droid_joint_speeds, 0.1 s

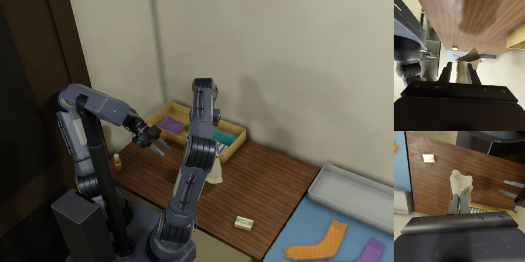R joints -30 15 2 78 -18 97 14, 403 -109 359, 0 -1 -100, -30 95 -1, 4. L joints 42 21 37 116 33 57 -117, 383 104 191, 0 -86 -51, 100 0 0, 35. Torso joints 492. Base. Camera -607 -828 1376, 62 47 -63, 57 -82 -5

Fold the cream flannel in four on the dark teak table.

[-0.15, -0.04, 0.03, 0.09, 0.06, -0.02, 0.49, 0.96, 0.00, 0.00, 0.00, 0.00, 0.00, 0.00, 0.00, 0.68, 0.000, 0.000, 0.000, 0.00]
